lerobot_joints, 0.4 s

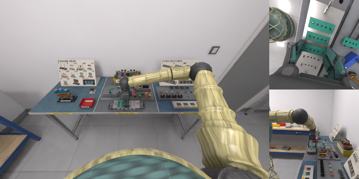R joints 95 33 72 109 -92 -74 -4, 673 -34 41, 1 0 -100, 99 -16 1, 72. Torso joints 687. Head -10 42. Camera 133 -14 684, 73 -13 -67, -17 -99 0
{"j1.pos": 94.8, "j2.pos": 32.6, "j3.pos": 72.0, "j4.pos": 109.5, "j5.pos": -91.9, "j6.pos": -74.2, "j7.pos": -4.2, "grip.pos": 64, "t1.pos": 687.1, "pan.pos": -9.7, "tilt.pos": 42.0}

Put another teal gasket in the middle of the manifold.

{"j1.pos": 94.5, "j2.pos": 32.6, "j3.pos": 71.4, "j4.pos": 109.4, "j5.pos": -92.5, "j6.pos": -73.4, "j7.pos": -4.0, "grip.pos": 60, "t1.pos": 687.1, "pan.pos": -9.7, "tilt.pos": 42.0}
